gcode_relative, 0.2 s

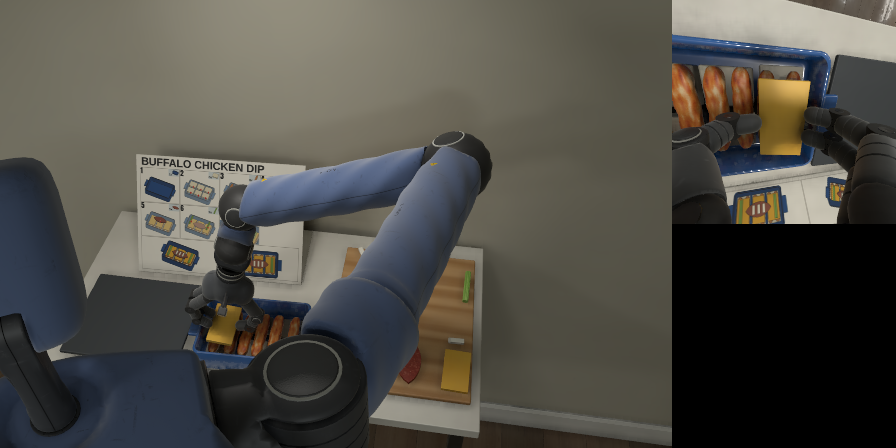R 686 -176 64, 8 20 -98, 40 89 21, 49, tips 0 -39 162, 15 32 161, -15 33 160. Camera -334 -163 1332, 69 -19 -70, -28 -96 -2

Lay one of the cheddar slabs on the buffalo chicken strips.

G91 G1 X-0.4 Y-0.4 Z-5.5 A0.0 B0.0 C0.0 S34.2
M100 (thumb) 0.0 -5.3 2.0
M100 (index) 0.0 3.9 1.3
M100 (middle) 0.0 3.9 1.5
